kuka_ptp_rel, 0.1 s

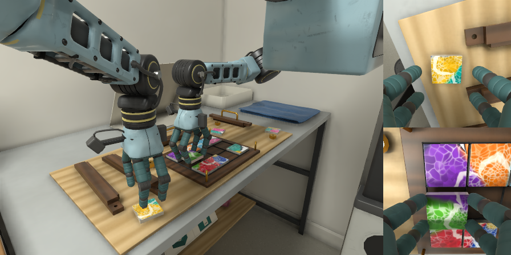R joints 49 4 -85 93 -131 94 -4, 323 78 48, 0 0 -100, 1 -100 0, 44, tips 19 -30 130, 19 31 131, -19 30 131, -19 -30 131. L joints 70 86 -111 141 -125 67 48, 258 277 68, 0 0 -100, 96 -26 0, 58, tips 19 37 130, 19 -37 131, -19 -37 131, -19 37 131. Torso joints 759. Base. Camera -76 490 332, 65 -68 -34, -72 -69 -1

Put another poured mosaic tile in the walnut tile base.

R: PTP_REL {A1 -0.13, A2 -0.27, A3 -0.20, A4 -0.68, A5 -0.17, A6 -0.43, A7 -0.19}
R: GRIP(29.8)
R: SET_thumb({thumb_x 0.0, thumb_y -1.5, thumb_z 0.5})
R: SET_index({index_x 0.0, index_y 2.0, index_z 0.7})
R: SET_middle({middle_x 0.0, middle_y 1.8, middle_z 0.7})
R: SET_ring({ring_x 0.0, ring_y -1.6, ring_z 0.4})
L: GRIP(58.5)
